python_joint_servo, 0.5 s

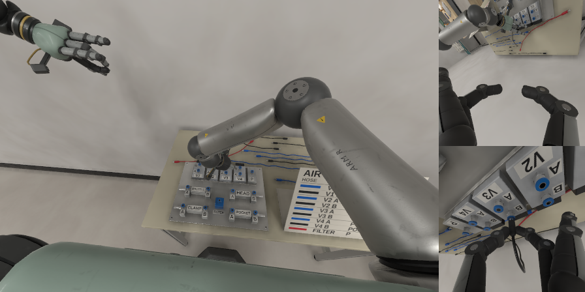R joints 100 -14 -127 90 -72 -15 136, 541 16 947, 48 -25 -84, 50 87 3, 6, tips 0 -11 144, 23 89 140, 0 12 146, -23 89 140. L joints 147 58 -138 70 -72 72 -1, 562 391 1371, 21 -76 -61, 50 62 -61, 30, tips 0 25 129, 23 -102 130, 0 -23 130, -23 -101 131. Torso joints 831. Base. Head 6 49. Camera 132 12 1554, 65 6 -76, 10 -99 0
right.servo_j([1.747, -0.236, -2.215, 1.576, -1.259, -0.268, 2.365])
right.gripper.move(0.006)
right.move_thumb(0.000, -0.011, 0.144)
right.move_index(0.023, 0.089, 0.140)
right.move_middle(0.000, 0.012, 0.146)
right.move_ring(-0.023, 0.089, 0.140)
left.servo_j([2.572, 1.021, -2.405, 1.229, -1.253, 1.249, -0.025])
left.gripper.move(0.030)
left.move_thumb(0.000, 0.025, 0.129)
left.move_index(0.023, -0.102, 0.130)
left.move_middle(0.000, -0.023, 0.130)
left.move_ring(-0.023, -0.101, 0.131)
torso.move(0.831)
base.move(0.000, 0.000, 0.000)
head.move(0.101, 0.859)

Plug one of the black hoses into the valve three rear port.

right.servo_j([1.722, -0.243, -2.230, 1.553, -1.247, -0.276, 2.356])
right.gripper.move(0.000)
right.move_thumb(0.000, 0.012, 0.131)
right.move_middle(0.000, -0.026, 0.122)
left.servo_j([2.569, 1.018, -2.405, 1.225, -1.251, 1.251, -0.024])
left.move_ring(-0.023, -0.103, 0.129)
head.move(0.102, 0.856)
